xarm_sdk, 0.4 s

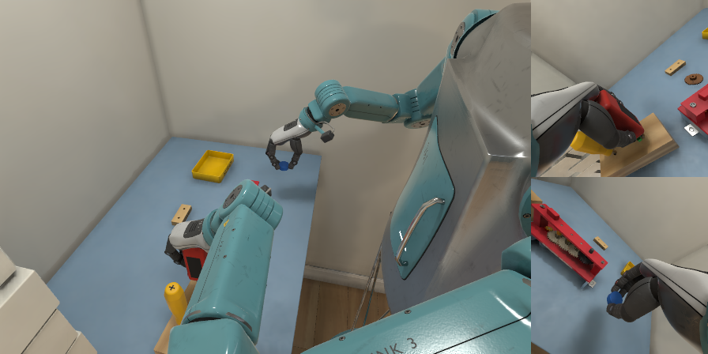R 406 -258 134, 0 0 -100, 100 8 0, 20, tips 15 28 124, 24 62 125, 6 64 125. L 481 111 156, 7 -6 -100, -99 -8 -6, 36, tips 16 -17 124, 24 -68 125, 7 -68 125. Base. Camera 254 418 657, 22 -74 -63, -96 -29 0
right.set_servo_cartesian([406.1, -258.1, 134.2, 180.0, -0.1, 94.8])
right.set_gripper_position(178)
right.move_thumb(14.9, 27.9, 123.8)
right.move_index(23.6, 62.4, 125.5)
right.move_middle(6.3, 63.6, 125.1)
left.set_servo_cartesian([480.5, 111.3, 156.0, -176.4, -3.7, -85.6])
left.set_gripper_position(316)
left.move_thumb(15.8, -17.2, 124.3)
left.move_index(24.2, -68.1, 125.4)
left.move_middle(7.2, -67.6, 125.1)
base.move(0.0, 0.0, 0.0)

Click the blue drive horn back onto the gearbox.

right.set_servo_cartesian([448.6, -186.6, 154.8, 180.2, -0.1, 94.8])
right.set_gripper_position(44)
right.move_thumb(15.6, 35.9, 121.8)
right.move_index(23.5, 58.1, 124.3)
right.move_middle(6.3, 59.5, 124.1)
left.set_servo_cartesian([480.6, 111.0, 156.6, -176.4, -3.9, -85.6])
left.set_gripper_position(184)
left.move_thumb(19.9, -50.2, 115.2)
left.move_index(20.9, -48.5, 119.4)
left.move_middle(5.6, -48.5, 116.3)
base.move(0.0, 0.1, 0.0)
